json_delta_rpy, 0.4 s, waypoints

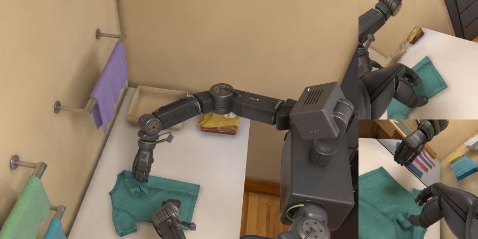R 591 -42 927, 3 0 -100, 3 100 0, 30, tips 13 18 104, 18 61 105, 3 61 105, -11 61 102, -23 63 91. L 455 96 909, 0 0 -100, -7 100 0, 32, tips 13 -17 105, 18 -62 105, 4 -61 105, -10 -62 102, -23 -63 91. Base. Camera 322 707 2121, 13 -65 -75, -98 -19 0

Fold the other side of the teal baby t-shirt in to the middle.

{"right": {"position": {"x": -29.3, "y": -2.6, "z": -0.4}, "rotation": {"roll": 0.2, "pitch": 1.9, "yaw": 1.5}, "thumb": {"thumb_x": 0.0, "thumb_y": 0.1, "thumb_z": 0.0}, "index": {"index_x": -0.6, "index_y": 0.7, "index_z": 0.4}, "middle": {"middle_x": 0.0, "middle_y": 0.5, "middle_z": 0.1}, "ring": {"ring_x": 0.0, "ring_y": 0.1, "ring_z": 0.0}, "little": {"little_x": -0.1, "little_y": -0.5, "little_z": 0.3}}, "left": {"position": {"x": 47.7, "y": 48.5, "z": 8.0}, "rotation": {"roll": 0.4, "pitch": 0.3, "yaw": 1.9}, "thumb": {"thumb_x": -0.1, "thumb_y": -0.1, "thumb_z": 0.0}, "index": {"index_x": -0.1, "index_y": -0.5, "index_z": -0.2}, "ring": {"ring_x": 0.0, "ring_y": -0.1, "ring_z": 0.0}, "little": {"little_x": -0.3, "little_y": -0.5, "little_z": 0.5}}, "base": {"forward": -0.2, "left": 0.0, "turn_left": 0.0}}
